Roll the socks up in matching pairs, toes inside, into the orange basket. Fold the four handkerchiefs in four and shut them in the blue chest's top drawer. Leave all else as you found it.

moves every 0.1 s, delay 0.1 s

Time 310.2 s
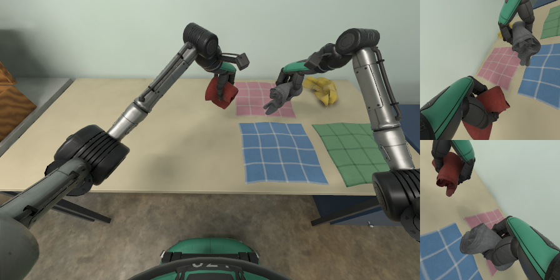C552 R569583367500600500450500587013t515533624i521560625m504561625r488561622l472563609e600573275 L517583368500600500443500418017t514474625i521442626m504442625r487448622l472447609e447567293 E500545

Rt504521493 B499490500
Rm501493497 B499489500
B499489500
B500490500
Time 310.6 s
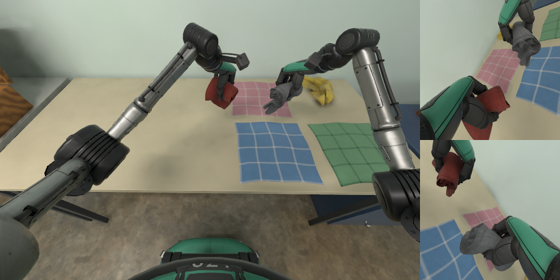C552 R569583367500600500450500587013t515533625i521560625m504561625r488561622l472563609e600573275 L517583367500600500443500418017t514474625i521442626m504442625r487448622l472447609e447567293 E500545

B500491500
B499492500
B499494500
Ri499485495m499493497 B499495500
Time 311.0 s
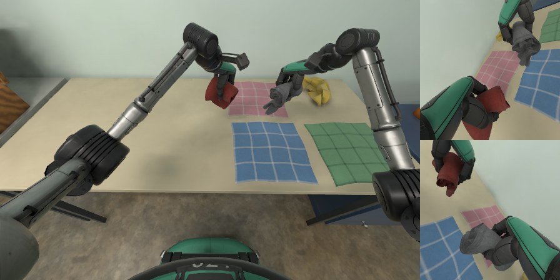C552 R569583367500600500450500587013t515533625i521560625m505561625r488561622l472563609e600573275 L517583367500600500443500418017t514474625i521442626m504442625r487448622l472447609e447567293 E500545

B500496500
Ri499485494
R500500500
B500499500
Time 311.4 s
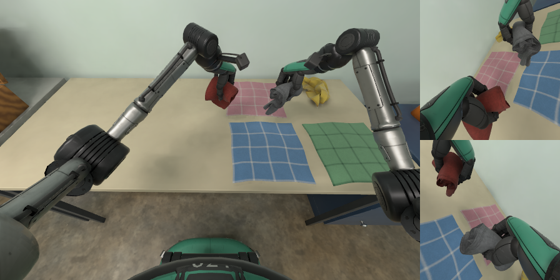C552 R569583367500600500450500587013t515533625i521560626m504560625r488561622l472563609e600573275 L517583368500600500443500418017t514474625i521442626m504442625r487448622l472447609e447567293 E500545

Rm501493497 B499497500
B499496500
Rt504522493 B499495500
B500494500
